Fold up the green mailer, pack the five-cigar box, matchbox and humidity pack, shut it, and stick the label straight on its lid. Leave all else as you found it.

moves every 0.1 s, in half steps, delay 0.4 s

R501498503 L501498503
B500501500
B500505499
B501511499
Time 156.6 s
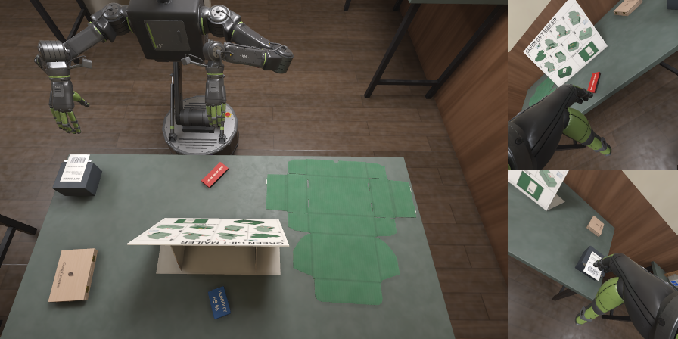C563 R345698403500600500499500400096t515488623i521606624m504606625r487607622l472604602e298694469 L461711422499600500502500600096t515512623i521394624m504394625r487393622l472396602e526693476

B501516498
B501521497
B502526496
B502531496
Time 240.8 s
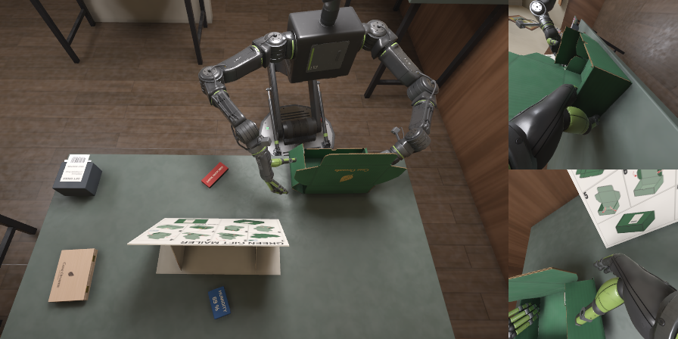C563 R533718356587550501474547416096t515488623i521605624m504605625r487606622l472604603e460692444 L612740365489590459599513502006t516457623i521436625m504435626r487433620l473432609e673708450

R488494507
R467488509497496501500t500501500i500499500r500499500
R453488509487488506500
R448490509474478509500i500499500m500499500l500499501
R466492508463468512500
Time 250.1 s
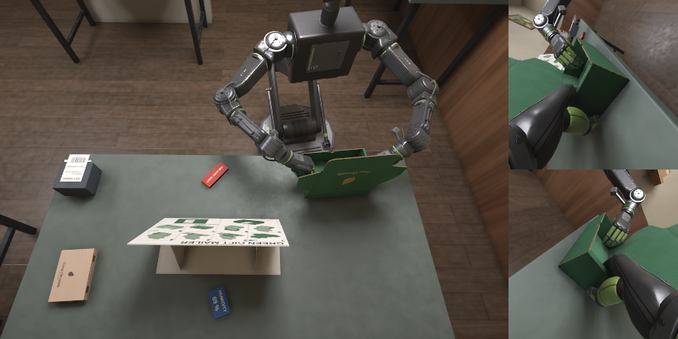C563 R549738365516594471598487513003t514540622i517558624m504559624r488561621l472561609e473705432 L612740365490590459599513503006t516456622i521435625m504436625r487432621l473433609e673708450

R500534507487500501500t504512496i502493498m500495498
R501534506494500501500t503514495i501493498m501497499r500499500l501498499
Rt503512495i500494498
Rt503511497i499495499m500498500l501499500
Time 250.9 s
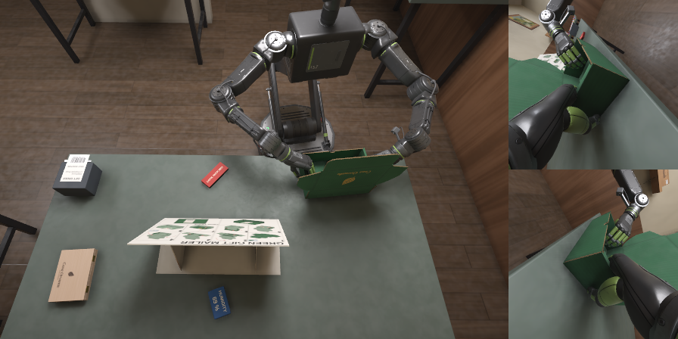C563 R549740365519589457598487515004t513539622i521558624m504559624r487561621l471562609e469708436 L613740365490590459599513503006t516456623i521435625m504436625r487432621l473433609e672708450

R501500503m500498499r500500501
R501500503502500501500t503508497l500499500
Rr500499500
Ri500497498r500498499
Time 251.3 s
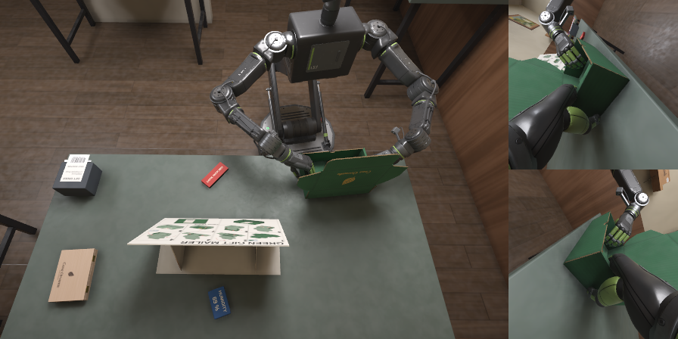C563 R550740365518590461598487515005t513539623i521559625m504560625r487561621l472562609e470708436 L613740365490590459599513503006t517456623i521435625m504436625r487432621l473433609e672708450

Rt502505499i500497499 Lt501494498m500502500
Rt501502500i500499500m500499500r500500501 Lt500498499i500501500m500501500
Rt500499500i500501500m500501500r500502501l500501500 Lt500501500i500499500m500499500r500499500l500499500
Rt500497500i500503500m500504500r500504500l500504500 Lt500503500i500497500m500497500r500496500l500496500
Rt500495500i500505500m500506500r500506500l499506500 Lt500505500i500494500m500494500r500494500l500494500
Rt501487500i500510500m500510500r500509500l500510500 Lt500517501i500490500m500492500r500494500l500494500
Rt502489501m500507501r500507500 Lt499517501i500493500m500497499r500499500l500499500
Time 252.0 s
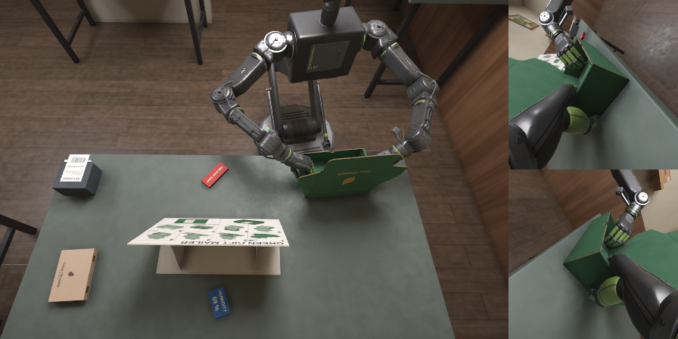C563 R549740365518591461598487515007t513538623i521559625m504560625r487561622l472562609e470707435 L612740365490590459599513503006t516457623i521435625m504436626r487432621l473433609e673708450

Rt502492501 Lt499512501i500499500r500504500
Li500504500m500502500
Ri500500501
Rt500499500
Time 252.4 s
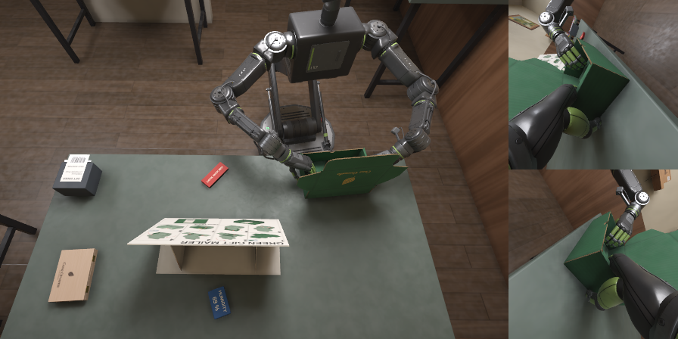C563 R549741365518591462598487515024t513529623i521567625m504568625r487569622l472570610e470707435 L612740365489590459599513503025t516468624i521427625m504429626r487425621l473426609e673708450

Li500501500
hold
hold
hold
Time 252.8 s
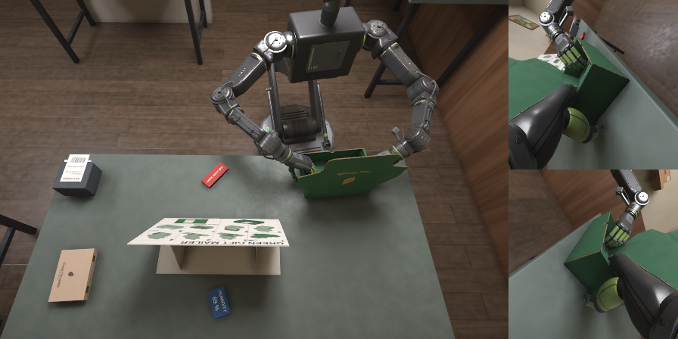C563 R549741365518591462598487515031t515524624i521571625m504570626r487571622l472573609e470707435 L612740365489590459599513503031t515476624i521429625m504430625r487430621l473428609e673708450

hold
R501498506 L503498502
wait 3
R499462509 L503466507
R496426514e494466498 L504434512
R494410516 L506418516
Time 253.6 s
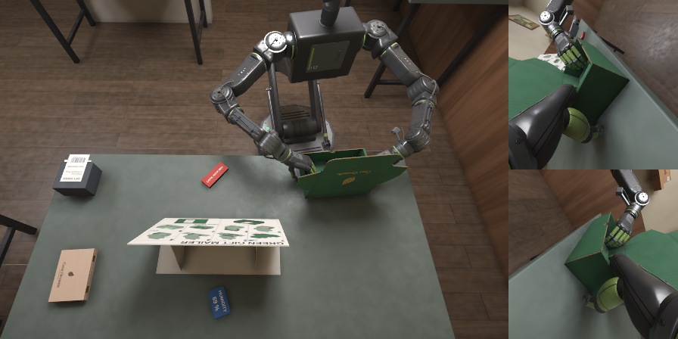C563 R549741366518591461598487515032t514524624i521570626m504570626r487571622l472573609e470707436 L613740365489590459599513503031t515476624i521430625m504430625r487430621l473428609e673708450

R491416518 L505422518
R475422527 L514426522
R456426538 L528432533
R433434554 L547440553500498500500e549476538
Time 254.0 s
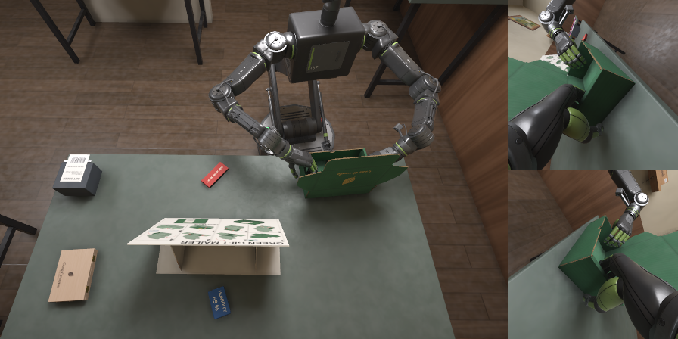C563 R549733367518591461598487515032t514523624i521570626m504570626r487571622l472573609e469704436 L613733366489590459599513503031t515476624i521430625m504430625r487430621l473428609e674705450

R421444560 L561446570501496503500e566478556
R448466542e465484542 L571456581504486508500
R483488515 L574466588508474513500
L574478590512462518500
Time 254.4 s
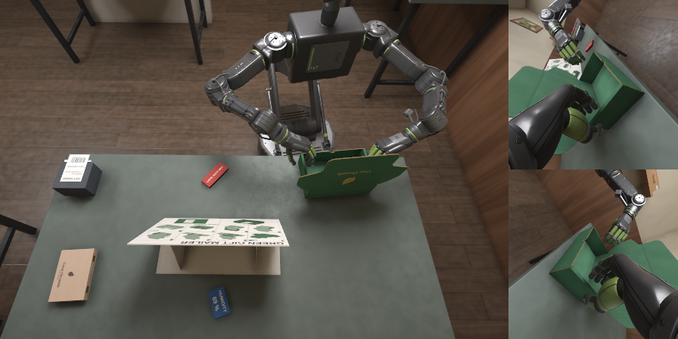C563 R543716372518591461598487515032t514523624i521570626m504570626r487571622l472573609e465698439 L616718371489590459599513503031t515476624i521430625m504430625r487430621l473428609e678699452

L572484594516454520500
L568482596516450523500
L567482598515448524500
L567484598515448524500
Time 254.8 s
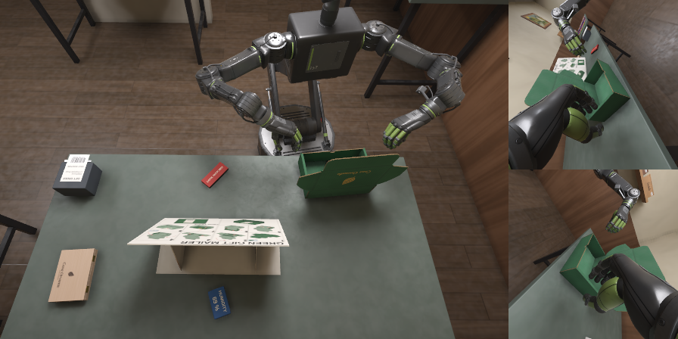C563 R531708380518590461598487515032t514523624i521570626m504570626r487571622l472573609e457695448 L630708389489591459597518514031t515476624i521430625m504430625r487430621l473428609e693696469

L570484597516448523500
L570484597516448523500
L563486590514452522500
L538490554510470514500
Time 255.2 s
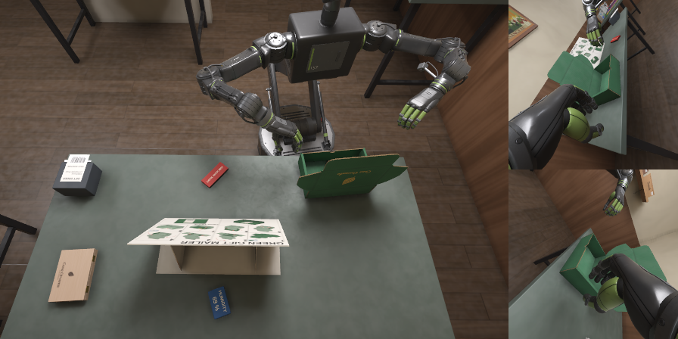C563 R532709380518591461598487515032t514523624i521570626m504570626r487571622l472573609e457695447 L645704409487593464581530550031t515476624i521430625m504430625r487430621l473428609e706695497

L514496519
hold
hold
hold
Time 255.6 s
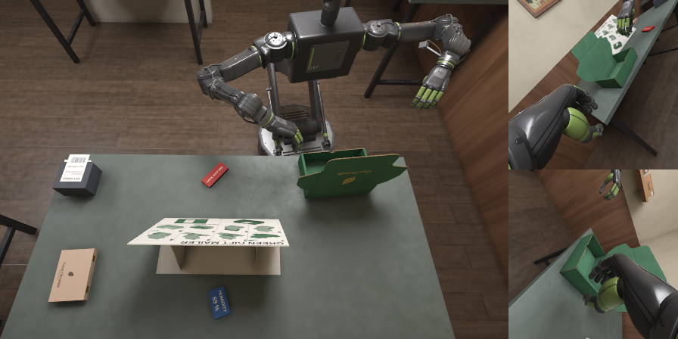C563 R532709380517591461598487515032t514523624i521570626m504570626r487571622l472573609e457695447 L661701432483594469547535581031t515476624i521430625m504430625r487430621l473428609e707691532

hold
hold
L499498497
hold
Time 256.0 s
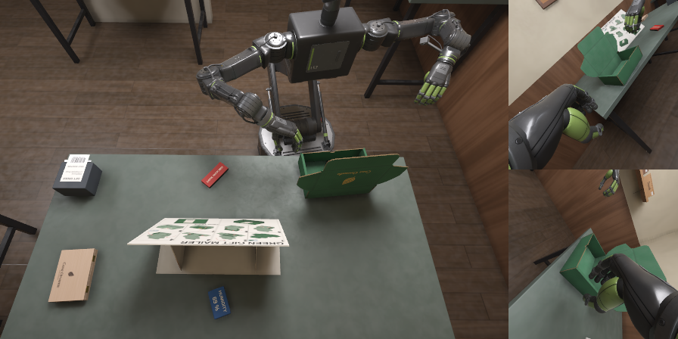C563 R532709380517591461598487515032t514523624i521570626m504570626r487571622l472573609e457695447 L661701433483594470546535582031t515476624i521430625m504430625r487430621l473428609e706691532

hold
hold
hold
B500497501
B499493503
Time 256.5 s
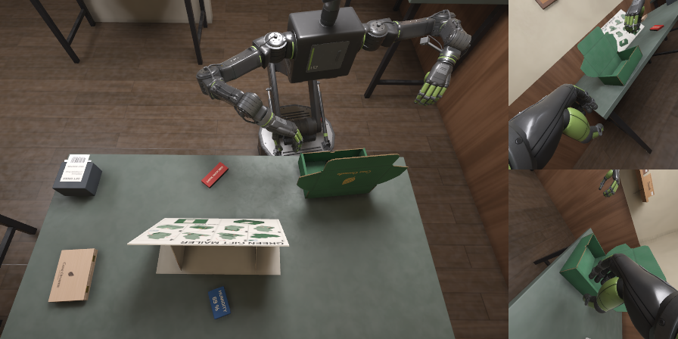C563 R532709380517591461598487515032t514523624i521570626m504570626r487571622l472573609e457695447 L661701433483594470546535582031t515476624i521430625m504430625r487430621l473428609e707691532

B498487505
B497481507
B496476510
B495471512
B494466514
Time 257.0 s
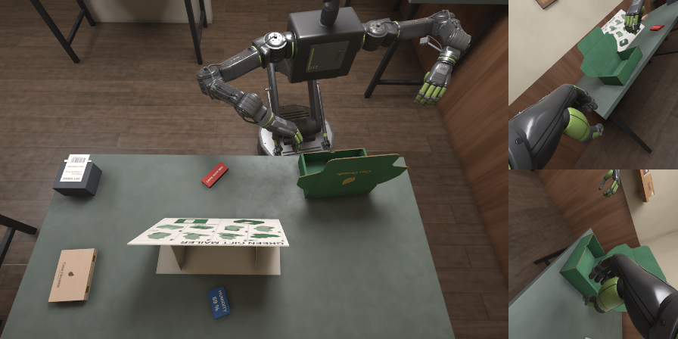C563 R531709380517591461598488515032t514523624i521570626m504570626r487571622l472573609e456695447 L661701433483594470546535582031t515476624i521430625m504430625r487430621l473428609e705691532

B494462515
L497498501 B493457517
B493453519
R497500501 B492449521
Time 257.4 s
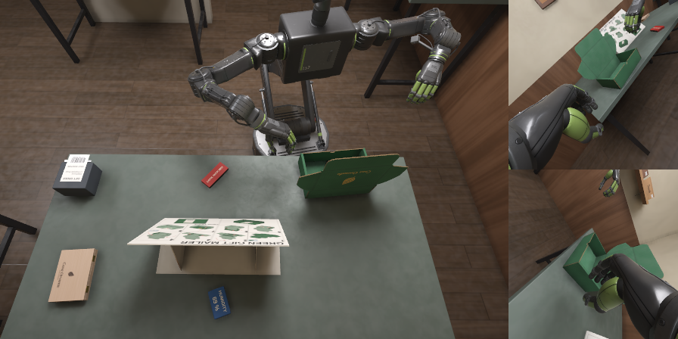C563 R525709379519591462598487518032t514523624i521570626m504570626r487571622l472573609e448695443 L653701435484594469543535583031t515476624i521430625m504430625r487430621l473428609e695691535

B492445522
B491442523
B491439525
B491436526
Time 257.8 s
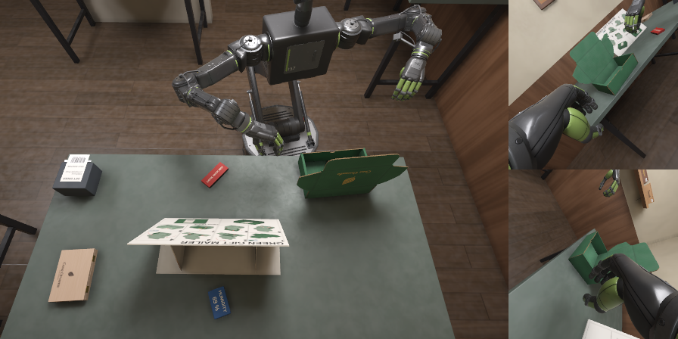C563 R513709376520591463597488523032t514523624i521570626m504570626r487571622l472573609e433695436 L638701439485594468539535585031t515476624i521430625m504430625r487430621l473428609e675691541

B490433527
B490431528
B490430528
B490428529
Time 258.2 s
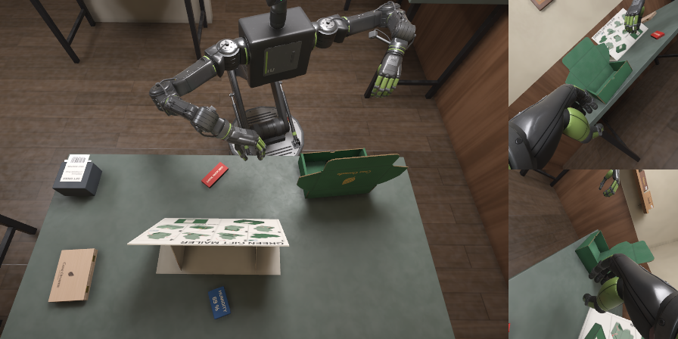C563 R498709371523591464595488530032t514523624i521570626m504570626r487571622l472573609e414695425 L618701442488594467533535588031t515476624i521430625m504430625r487430621l473428609e647691547

B489427529
B489427530
B490427529
B490427529
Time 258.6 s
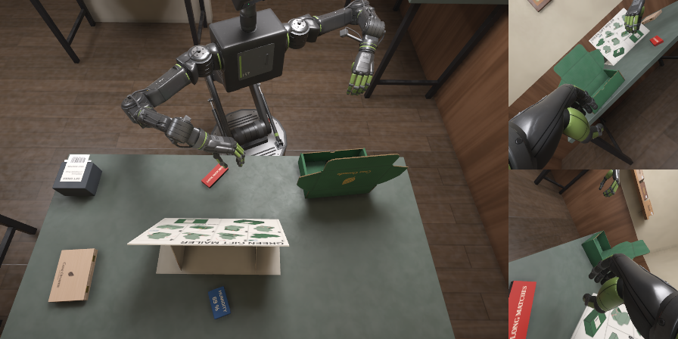C563 R477709362526591467591487538032t514523624i521570626m504570626r487571622l472573609e386695406 L590701445491594466524535591031t515476624i521430625m504430625r487430621l473428609e605691552

B490428529
B490429529
B490431528
B490433527
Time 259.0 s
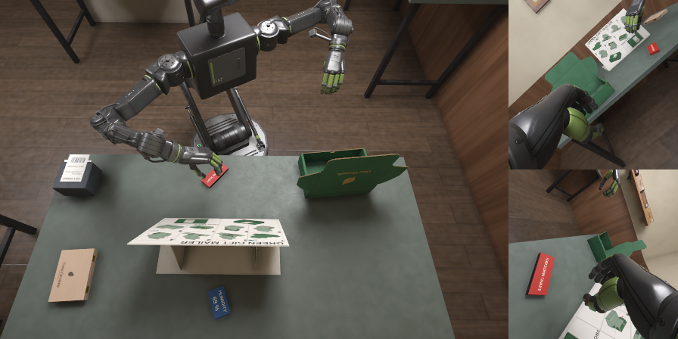C563 R461709353529591469588487546032t514523624i521570626m504570626r487571622l472573609e369695392 L567701445494594466517535592031t515476624i521430625m504430625r487430621l473428609e578691553

B490435526
B490437525
B491441524
B492444523
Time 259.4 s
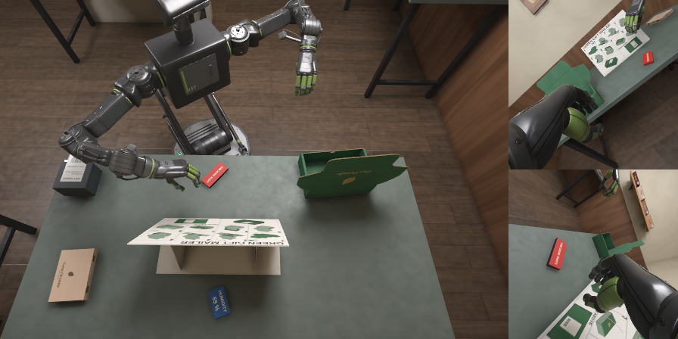C563 R444709342532591472584487553032t514523624i521570626m504570626r487571622l472573609e349695373 L541701442497594465509535593031t515476624i521430625m504430625r487430621l473428609e543691551

B492447522
B493451520
B493456518
B494460516
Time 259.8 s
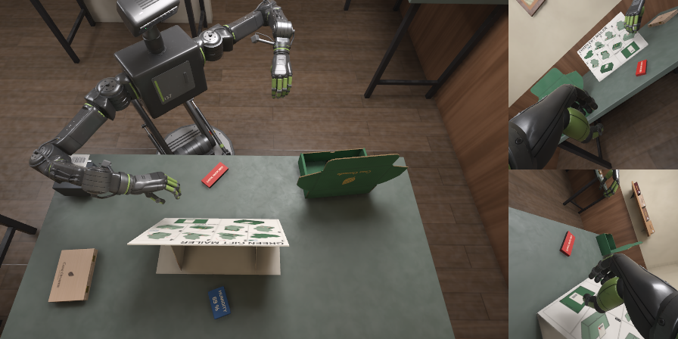C563 R428709330534591475579487560032t514523624i521570626m504570626r487571622l472573609e330695350 L517701438500594465501535594031t515476624i521430625m504430625r487430621l473428609e506691546

B494465514
B495470512
B496475510
B497480508
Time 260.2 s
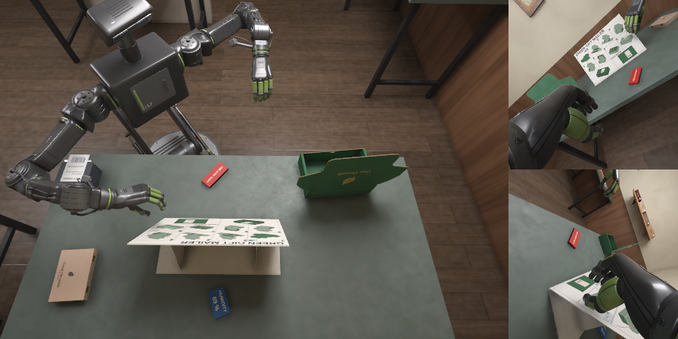C563 R420709321535591477575487564032t514523624i521570626m504570626r487571622l472573609e322695339 L502701434502594465496535594031t515476624i521430625m504430625r487430621l473428609e488691542

B497485506
B498490504
hold
hold
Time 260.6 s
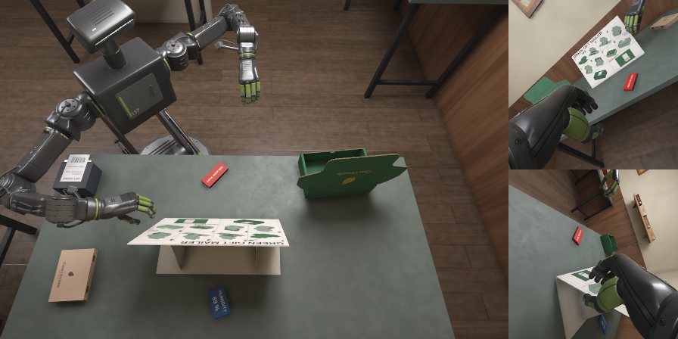C563 R413709315536591478573487567032t514523624i521570626m504570626r487571622l472573609e315695329 L491701431503594465492535593031t515476624i521430625m504430625r487430621l473428609e474691539

hold
R484500492503506502500t501495500i500505499m500504499r500504500l500504500
R463500480507510504500i500506500m500505500r500505500l500505500
R455500474507512504500t500492500i500508500m500508500r500508500l500508500
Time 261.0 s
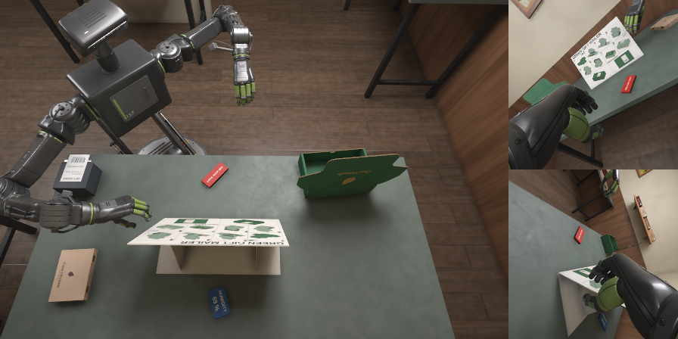C563 R411709313537591478572487568032t514523624i521570626m504570626r487571622l472573609e312695326 L488701430504594466491535593031t515476624i521430625m504430625r487430621l473428609e469691537

R457502474506514506500r500505500l500505500
R459502475506514506500t500492500i500507500m500508500r500508500l500508500
R458502477508512506500t500495500i500504500m500504500r500504500l500504500
R458502477508512506500t500491500i500508500m500508500r500508500l500508499
